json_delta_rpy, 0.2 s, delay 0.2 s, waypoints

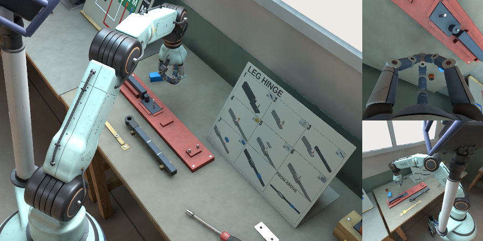R 433 389 950, 0 0 -100, -32 95 0, 11, tips 0 -14 146, 12 6 147, -12 6 147. Base. Camera 2 -694 1996, 27 62 -74, 92 -39 1

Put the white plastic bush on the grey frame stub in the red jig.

{"arm": {"position": {"x": -18.6, "y": -6.5, "z": 1.2}, "rotation": {"roll": 0.0, "pitch": 0.5, "yaw": 17.5}, "grip": 0.00, "thumb": {"thumb_x": 0.0, "thumb_y": 3.1, "thumb_z": -1.3}, "index": {"index_x": -4.8, "index_y": -2.5, "index_z": -2.2}, "middle": {"middle_x": 4.7, "middle_y": -2.7, "middle_z": -2.2}}, "base": {"forward": -0.4, "left": 0.0, "turn_left": 0.0}}
